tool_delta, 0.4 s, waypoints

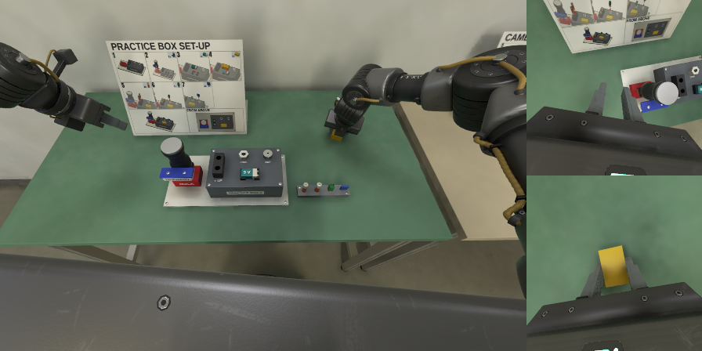R 276 602 562, 16 90 41, 94 0 -35, 38. L -365 392 394, 17 89 42, 93 0 -38, 27. Head 5 58. Camera 621, 0 85 52, 100 0 0

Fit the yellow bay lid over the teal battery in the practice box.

R498477441511499477462 L500500500500500500500
